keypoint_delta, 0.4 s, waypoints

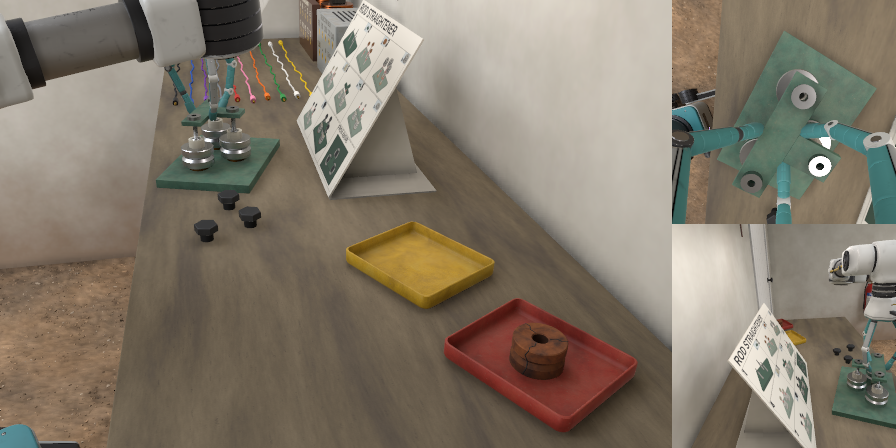R -233 357 1145, 0 100 0, 99 0 -15, 42, tips 0 -31 199, 23 12 199, -22 13 199. Base. Camera 465, 0 46 89, 100 0 0

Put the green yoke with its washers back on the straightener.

R500507500514500497484500502t500516496i489486495m510487496 B500500500
